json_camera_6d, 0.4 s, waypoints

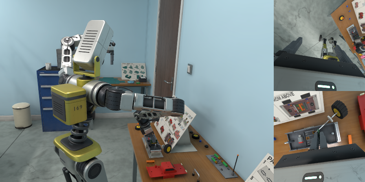R 108 316 1258, 43 84 32, 16 27 -95, 6. L -230 -222 1501, -4 96 27, 73 21 -65, 110. Base. Camera 721, 4 -96 -27
{"right": {"position": [0.108, 0.316, 1.258], "rotation": [0.888, -0.460, 0.015, 0.158, 0.273, -0.949], "gripper": 0.006}, "left": {"position": [-0.230, -0.222, 1.501], "rotation": [0.685, -0.173, 0.708, 0.728, 0.212, -0.652], "gripper": 0.110}, "base": [0.000, 0.000, 0.000]}

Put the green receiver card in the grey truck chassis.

{"right": {"position": [0.107, 0.322, 1.258], "rotation": [0.888, -0.460, 0.016, 0.158, 0.273, -0.949], "gripper": 0.000}, "left": {"position": [-0.230, -0.222, 1.501], "rotation": [0.685, -0.173, 0.707, 0.727, 0.212, -0.653], "gripper": 0.110}, "base": [0.000, 0.000, 0.000]}
